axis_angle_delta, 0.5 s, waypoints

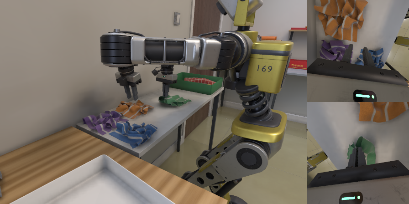R 405 -40 76, 1 4 -100, 100 -5 0, 4. L 433 200 124, 1 -24 -97, -100 -3 0, 31. Base. Camera -150 805 413, 57 -75 -35, -79 -61 1

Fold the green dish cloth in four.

right position: -0.2 -4.4 2.1; rotation: 1.00 -0.03 -0.06 9.8; gripper: 0.6
left position: 0.0 0.0 0.0; rotation: 0.81 -0.01 -0.59 0.8
base: -0.1 0.0 0.0
